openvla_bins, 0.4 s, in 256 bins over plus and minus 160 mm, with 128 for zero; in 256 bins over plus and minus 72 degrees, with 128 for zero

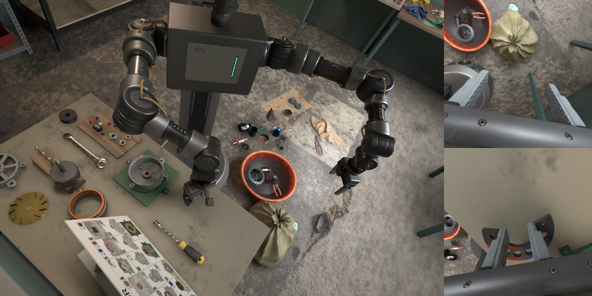R -95 183 984, -19 56 81, -81 38 -45, 30. L 495 150 1119, -19 55 81, -2 82 -57, 88. Base. Camera 973, 18 -55 -81

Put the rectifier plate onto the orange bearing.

108 105 114 134 112 104 92 128 128 128 128 128 128 205 128 128 128
